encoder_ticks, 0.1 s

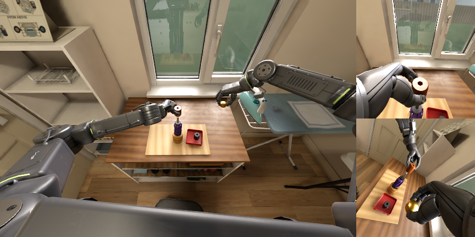R joints 94 49 -101 87 120 -54 -49, 557 -178 351, 0 1 -100, 26 97 1, 22, tips 13 21 104, 21 55 106, 5 56 105, -8 36 47, -18 35 42. L joints 52 41 -71 117 18 -63 117, 538 46 304, 25 -63 -73, -92 -39 2, 31, tips 13 -16 105, 20 -59 106, 6 -59 105, -9 -36 47, -18 -36 43. Torso joints 878. Base. Head 5 52. Camera 130 5 761, 61 5 -79, 8 -100 0
3113,2609,902,3032,3416,1429,1493,22,13,21,104,21,55,106,5,56,105,-8,36,47,-18,35,42,2638,2518,1241,3382,2251,1332,3376,31,13,-16,105,20,-59,106,6,-59,105,-9,-36,47,-18,-36,43,878,0,0,2048,2100,2639

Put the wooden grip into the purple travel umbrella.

3113,2609,902,3032,3416,1428,1493,7,15,36,100,20,47,103,5,48,102,-9,36,47,-18,35,42,2631,2519,1241,3376,2253,1344,3376,16,14,-35,99,18,-47,103,5,-51,102,-9,-35,47,-18,-36,43,878,0,0,2048,2100,2639
